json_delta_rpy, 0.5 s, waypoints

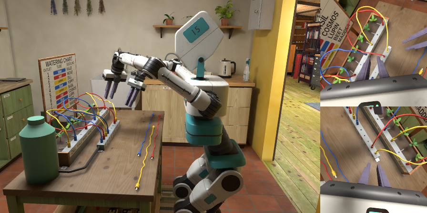R 500 -214 135, 38 26 -89, 75 -65 13, 24. L 593 -74 221, 35 -24 -91, -80 -59 -15, 24. Base. Camera 242 1375 570, 3 -96 -27, -100 -4 1

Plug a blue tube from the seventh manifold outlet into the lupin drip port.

{"right": {"position": {"x": -66.1, "y": -52.0, "z": 37.3}, "rotation": {"roll": -20.8, "pitch": 12.1, "yaw": 7.7}}, "left": {"position": {"x": -99.1, "y": 87.1, "z": -27.8}, "rotation": {"roll": 16.5, "pitch": 8.9, "yaw": -6.8}}, "base": {"forward": -0.1, "left": 0.0, "turn_left": 0.0}}
